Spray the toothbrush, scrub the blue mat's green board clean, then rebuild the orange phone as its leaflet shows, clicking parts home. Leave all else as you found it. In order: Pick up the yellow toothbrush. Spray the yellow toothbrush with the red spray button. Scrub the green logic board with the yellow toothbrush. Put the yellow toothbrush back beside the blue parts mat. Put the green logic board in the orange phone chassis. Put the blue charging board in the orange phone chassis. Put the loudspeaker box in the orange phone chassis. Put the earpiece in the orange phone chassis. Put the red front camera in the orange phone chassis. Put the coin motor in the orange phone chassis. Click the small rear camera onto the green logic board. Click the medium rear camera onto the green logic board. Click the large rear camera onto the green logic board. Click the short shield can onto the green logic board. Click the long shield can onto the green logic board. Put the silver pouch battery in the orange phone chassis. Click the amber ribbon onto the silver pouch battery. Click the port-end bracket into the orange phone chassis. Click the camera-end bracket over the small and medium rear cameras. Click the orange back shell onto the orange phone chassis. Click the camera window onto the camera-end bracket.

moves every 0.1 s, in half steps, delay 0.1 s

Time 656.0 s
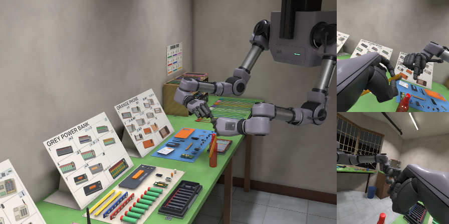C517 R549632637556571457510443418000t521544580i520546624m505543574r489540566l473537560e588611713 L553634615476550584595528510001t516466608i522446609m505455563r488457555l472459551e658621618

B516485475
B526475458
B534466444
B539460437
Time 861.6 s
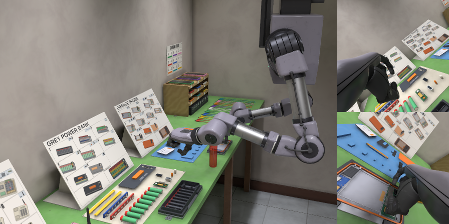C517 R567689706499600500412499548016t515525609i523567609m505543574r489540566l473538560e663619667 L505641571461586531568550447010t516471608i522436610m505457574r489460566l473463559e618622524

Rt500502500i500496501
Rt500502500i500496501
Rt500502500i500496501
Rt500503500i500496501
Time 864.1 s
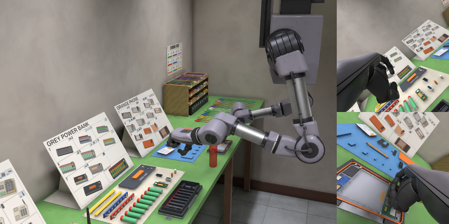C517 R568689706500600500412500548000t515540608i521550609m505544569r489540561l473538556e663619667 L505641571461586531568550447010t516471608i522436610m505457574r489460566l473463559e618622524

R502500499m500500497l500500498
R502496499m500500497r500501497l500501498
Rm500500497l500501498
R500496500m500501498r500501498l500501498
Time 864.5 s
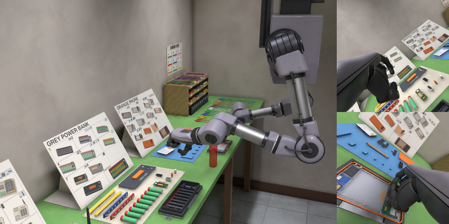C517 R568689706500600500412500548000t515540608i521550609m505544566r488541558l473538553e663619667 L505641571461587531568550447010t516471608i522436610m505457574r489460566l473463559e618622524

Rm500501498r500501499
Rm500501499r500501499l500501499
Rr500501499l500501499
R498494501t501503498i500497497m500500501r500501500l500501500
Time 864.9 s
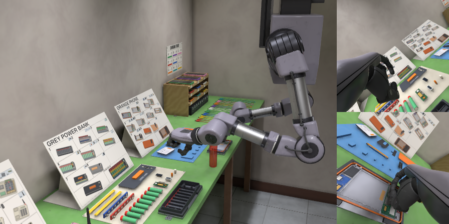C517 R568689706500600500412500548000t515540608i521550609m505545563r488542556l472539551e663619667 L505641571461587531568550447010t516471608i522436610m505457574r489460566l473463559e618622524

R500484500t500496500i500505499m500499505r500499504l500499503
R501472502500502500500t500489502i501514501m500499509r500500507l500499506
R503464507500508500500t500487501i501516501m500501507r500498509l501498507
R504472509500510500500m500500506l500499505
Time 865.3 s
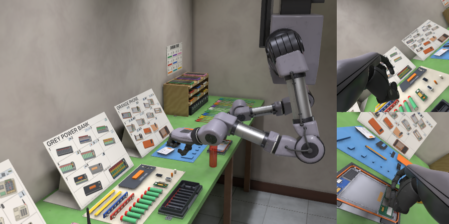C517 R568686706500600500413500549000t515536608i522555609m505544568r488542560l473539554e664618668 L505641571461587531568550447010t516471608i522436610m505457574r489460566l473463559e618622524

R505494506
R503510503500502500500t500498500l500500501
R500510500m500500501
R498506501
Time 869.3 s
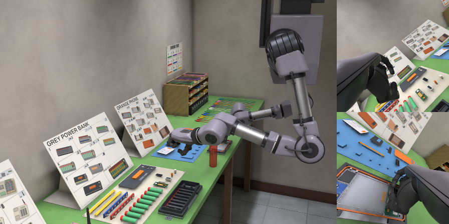C517 R568689706500600500420500560005t516532609i522561610m505544574r489540566l473538560e661620664 L505641571461587531568550447010t516471608i522436610m505457574r489460566l473463559e618622524

hold
Ri500500501
Rt500501500i500499501
R500498500i500499499
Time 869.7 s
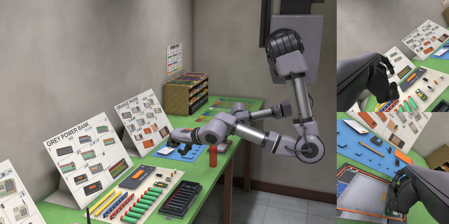C517 R568689706499600500420500560004t516533608i522560610m505544574r489540566l473538560e661620663 L505641571461586531568550447010t516471608i522436610m505457574r489460566l473463559e618622524

R500494500500498500500t501506497i500495497m500500498r500500498l500500498
R500490500500482500500t501510496i499490495m500500497r500500497
R500490500500470500500t501512494i499489494m500500497r500500497l500500497
R501494502500476500500t499496502i500503502m500500502r500500501l500500501
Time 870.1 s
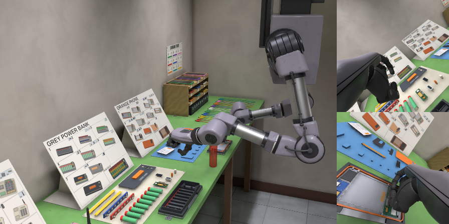C517 R568688705500600500415500553000t516540605i521553606m505544572r489540564l473538558e662619665 L505641571461587531568550447010t516471608i522436610m505457574r489460566l473463559e618622524

R500498500t499494503i500506504
hold
Rr500500501
Rt500499501
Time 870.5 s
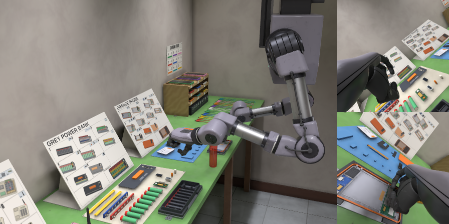C517 R568687705500600500412500547000t515535608i522558610m505544574r489540566l473538559e664618668 L505641571461587531568550447010t516471608i522436610m505457574r489460566l473463559e618622524

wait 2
R500506500
R500512500
R500512500
R500508500
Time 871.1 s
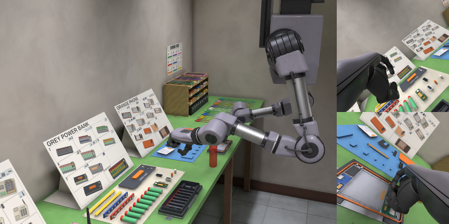C517 R568689705500600500412500547001t515535609i522558610m505544574r489540566l473538559e663619668 L505641571461587531568550447010t516471608i522436610m505457574r489460566l473463559e618622524

R500506500
R500504500
hold
hold
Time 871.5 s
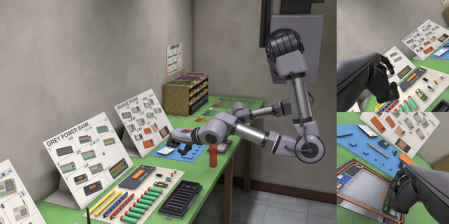C517 R568689706499600500412500547001t515535608i522558609m505544574r489540566l473538559e663619668 L505641571461587531568550447010t516471608i522436610m505457574r489460566l473463559e618622524

hold
R500506500
R500506500499504498500
R502506499499508498500
R502506499500510500500t500501501
R502506499500510500500i500501501
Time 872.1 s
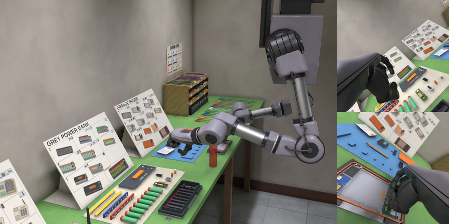C517 R568690706500600500413500549000t515535608i522557609m505544574r489540566l473538559e663619667 L505641571461586531568550447010t516471608i522436610m505457574r489460566l473463559e618622524

R502506499502510499500
R502506499502510499500
R502506499499510498500
R502506499499510498500
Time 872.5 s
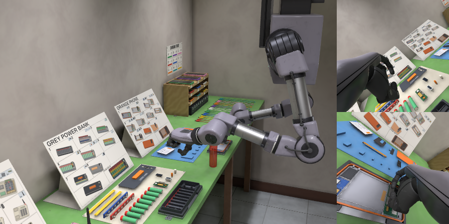C517 R568689706499600501417499555000t515536608i522557609m505544574r489540566l473538559e662620665 L505641571461587531568550447010t516471608i522436610m505457574r489460566l473463559e618622524

R502506499500508500500i500501501
R502506499500506500500i500501502
hold
Rt501500502
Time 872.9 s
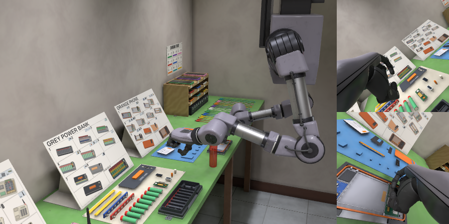C517 R568689706499600500420499560000t515536608i522557609m505544574r489540566l473538559e661620663 L505641571461587531568550447010t516471608i522436610m505457574r489460566l473463559e618622524

Ri500502501
hold
Rt500499501
Ri500502501
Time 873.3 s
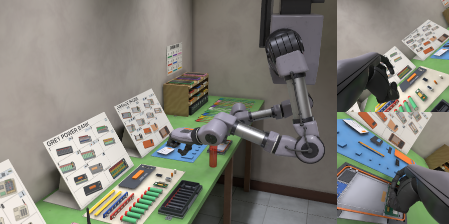C517 R568689706499600500420499560000t516536608i522557610m505544574r489540566l473538559e661620663 L505641571461587531568550447010t516471608i522436610m505457574r489460566l473463559e618622524

Rt500500501i500499501
Rt500504500i500495500
R502508499499498498500
R504512498t500504500i500495500
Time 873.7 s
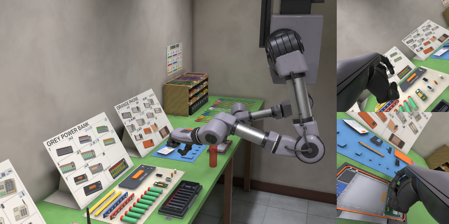C517 R568689706499600500420499560000t516537608i522556610m505544574r489540566l473538559e661620663 L505641571461586531568550447010t516471608i522436610m505457574r489460566l473463559e618622524

R504514498t500503500i500496500
R504516498
R505518498t500502501
hold
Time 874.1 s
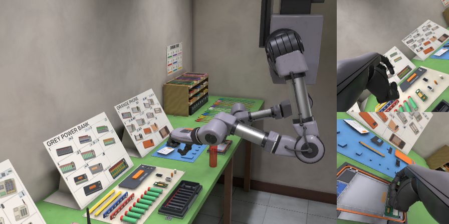C517 R567690706499600500419499559000t516540607i521551609m505544574r489540566l473538559e661620664 L505641571461586531568550447010t516471608i522436610m505457574r489460566l473463559e618622524

R507520497
hold
hold
Rt500503501
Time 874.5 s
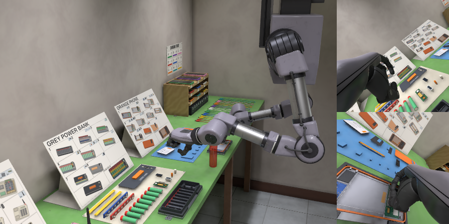C517 R567690706499600500419499559000t516540608i521550609m505544574r489540566l473538559e661620664 L505641571461586531568550447010t516471608i522436610m505457574r489460566l473463559e618622524

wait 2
R507508497t500496501i501507501
R505494498t500491501i501512501
R498472496499498498500t500485501i502517500
R487454495500492500500t500485501i502515500
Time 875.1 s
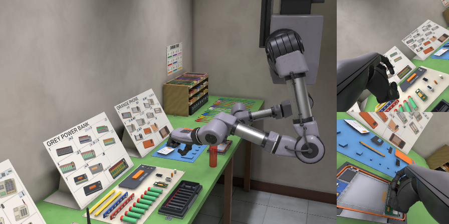C517 R568689705500600500419500559000t516537608i522556609m505544574r489540566l473538559e662620664 L505641571461587531568550447010t516471608i522436610m505457574r489460566l473463559e618622524

R470460491502482499500t500489500i501510500
R454474485500472500500t500491501i501507500
R442486482500466500500t500491501i501507501
R442492482500464500500t500490504i501509505
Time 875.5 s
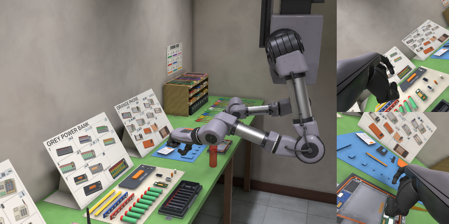C517 R561681703500600500411499546024t516520609i523573609m505544574r489540566l473538559e659621665 L505641571461586531568550447010t516471608i522436610m505457574r489460566l473463559e618622524

R440496478499464498500t500490509i501510510
R441496480500464500500t500490512i501511513
R439494481498464501500t500491510i501509510
R444494481498464501500t500490506i501509506
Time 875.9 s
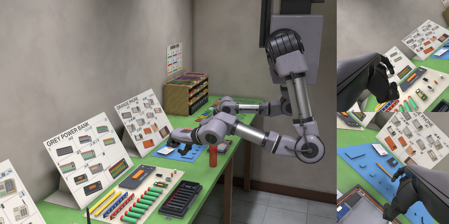C517 R548680699500600501402500521044t515506621i524588622m505544574r489540566l473538559e649625666 L505641571461586531568550447010t516471608i522436610m505457574r489460566l473463559e618622524

R442494482500464500500t500490503i501509502
R441496480500464500500
R441496480500464500500t500496500
R442496482500464500500
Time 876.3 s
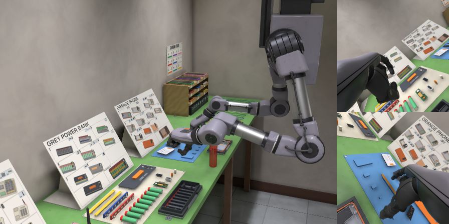C517 R535679695500600501400500494061t515495625i525598626m505544574r489540566l473538559e636627668 L505641571461586531568550447010t516471608i522436610m505457574r489460566l473463559e618622524

R442496482498464501500
R441494480498464501500
R441494480500466500500
R441494480500464500500
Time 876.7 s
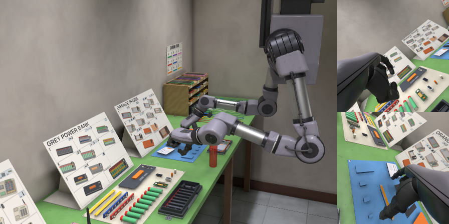C517 R523678691500600500405500468062t515494625i525598626m505544574r489540566l473538559e622627671 L505641571461586531568550447010t516471608i522436610m505457574r489460566l473463559e618622524

R441496480500464500500
R442494482500464500500
R441494480500464500500
R441494480500464500500
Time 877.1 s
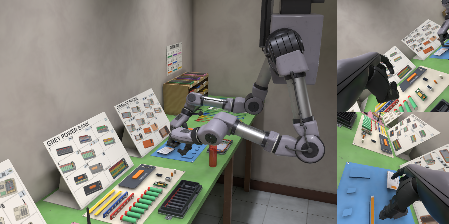C517 R512677687500600500415500447062t515494625i525598626m505544574r489540566l473538559e605625672 L505641571461586531568550447010t516471608i522436610m505457574r489460566l473463559e618622524

R441496480500464500500
R442496482500466500500
R444500483500468500500
R451506484500472500500
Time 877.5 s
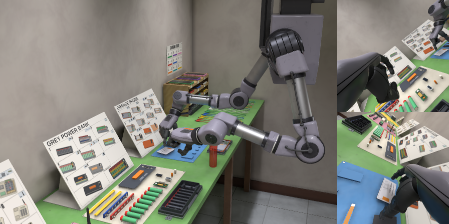C517 R498677683500600500435500424062t515494625i525598626m505544574r489540566l473538559e587618673 L505641571461586531568550447010t516471608i522436610m505457574r489460566l473463559e618622524

R471512489500482500500
R489516496500492500500
R499514498
R498508501
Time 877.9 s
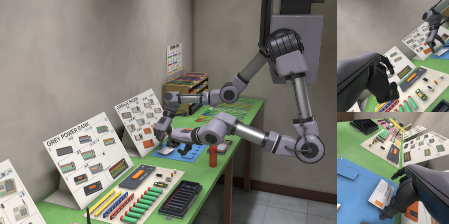C517 R493679681500600500444500417062t515494625i525598626m505544574r489540566l473538559e575610673 L505641571461587531568550447010t516471608i522436610m505457574r489460566l473463559e618622524

hold
hold
hold
R502508499500504500500
R503516497500510500500
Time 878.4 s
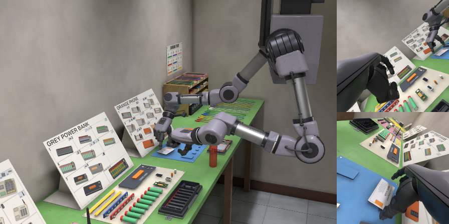C517 R492680681500600500444500417062t515494625i525598626m505544574r489540566l473538559e574610674 L505641571461587531568550447010t516471608i522436610m505457574r489460566l473463559e618622524

R504526494500514500500
R503530492500516500500
R502526495500512500500
R501520497
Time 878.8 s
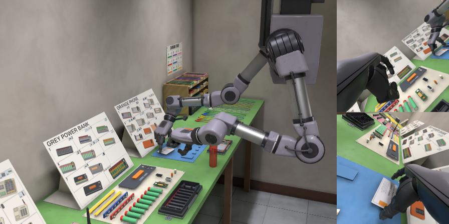C517 R493685680500600500437500423062t515494625i525598626m505544574r489540566l473538559e576611672 L505641571461587531568550447010t516471608i522436610m505457574r489460566l473463559e618622524

R500512500
R500506500
hold
hold
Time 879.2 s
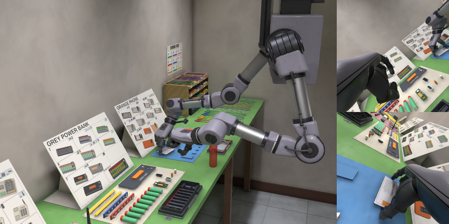C517 R493688679500600500435500424062t515494625i525598626m505544574r489540566l473538559e576611672 L505641571461586531568550447010t516471608i522436610m505457574r489460566l473463559e618622524

hold
Rt500503500i500497500
Rt500504500i500495500
Rt500504500
Rt500504500i500496500
Rt500504500i500496500
Rt500501500i500498500
Rt500506501i500493501m500500499r500500499l500500499
Rt500513501i499487501m500500497r500500497l500500497
Rt500515501i499486501
Rt501515501i499486500m500500497r500500497l500500498
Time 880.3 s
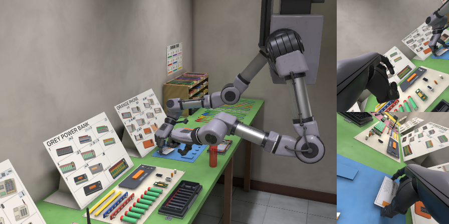C517 R493688679500600500435500424053t515500625i525592626m505544573r489540565l473538558e576611672 L505641571461587531568550447010t516471608i522436610m505457574r489460566l473463559e618622524

Rm500500497r500500497l500500498
Ri499486500m500500497l500500498
Rt503515501m500500497r500500497l500500498
R500494500
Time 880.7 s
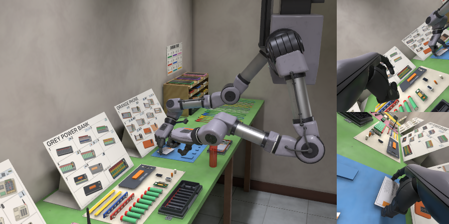C517 R493688679500600500435500424053t514500625i525591626m505544569r489540561l473538555e576611672 L505641571461587531568550447010t516471608i522436610m505457574r489460566l473463559e618622524

R500484500m500500497r500501497l500501498
R514476502
R540472506500498500500m500500497r500501498l500501498
R568478511500494500500
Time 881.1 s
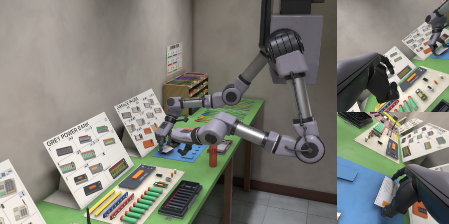C517 R494685680500600500435500424053t515500625i525591626m505544566r488541558l473539553e579613671 L505641571461586531568550447010t516471608i522436610m505457574r489460566l473463559e618622524

R588488516500492500500
R599494515499492498500m500501499r500501499l500501499
R601496516499492498500
R601496516497492499500
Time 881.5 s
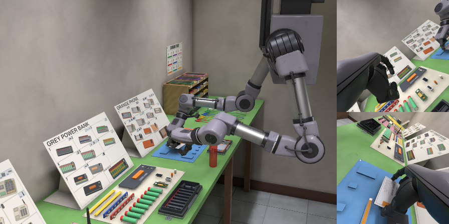C517 R511681682500600501438500421053t515500625i525591626m505544564r488542556l472539551e597622673 L505641571461587531568550447010t516471608i522436610m505457574r489460566l473463559e618622524

R604498517497490499500
R601498516499490498500
R601496516499492498500
R600496517500492500500
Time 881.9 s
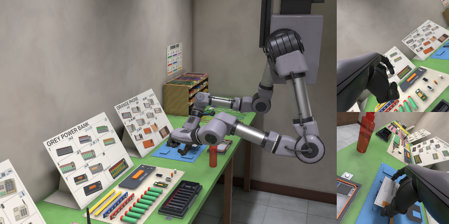C517 R533680686500600501444500417053t515500625i525591626m505545563r488542556l472540551e619625679 L505641571461587531568550447010t516471608i522436610m505457574r489460566l473463559e618622524

R600498517500492500500
R600500517497492499500
R590502515497492499500
R571506512
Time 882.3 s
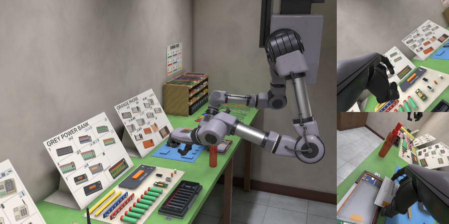C517 R554680689500600500448500414053t515500625i525591626m505545563r488542556l472540551e640622688 L505641571461587531568550447010t516471608i522436610m505457574r489460566l473463559e618622524

R544512507500496500500
R521514504
R505512502
R503508501
